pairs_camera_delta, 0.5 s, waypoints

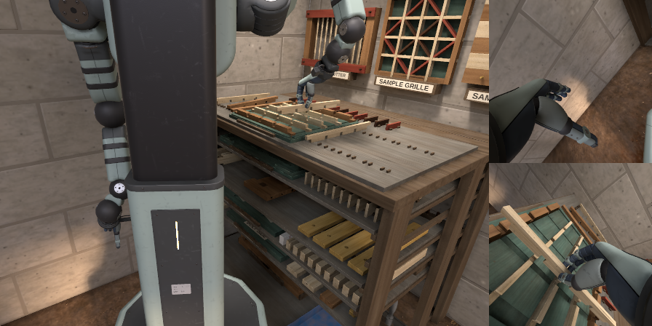R 205 -198 1034, -2 91 41, -57 -35 75, 5, tips 12 31 104, 20 49 105, 6 49 105, -8 36 47. L -442 251 1047, -7 89 46, 50 42 -76, 81, tips 13 10 103, 18 -89 104, 3 -89 105, -11 -90 102. Base. Camera 1150, 3 -92 -40

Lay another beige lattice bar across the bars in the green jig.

R: position x=-2 y=+8 z=+2 rotation rx=+0.3 ry=+0.1 rz=-0.3 grip=-5 thumb thumb_x=+2 thumb_y=+12 thumb_z=-4 index index_x=-1 index_y=-5 index_z=-2 middle middle_x=-1 middle_y=-5 middle_z=-2 ring ring_x=+0 ring_y=+0 ring_z=+0 | L: position x=+0 y=+0 z=+0 | base forward=+0 left=+0 turn_left=+0.0
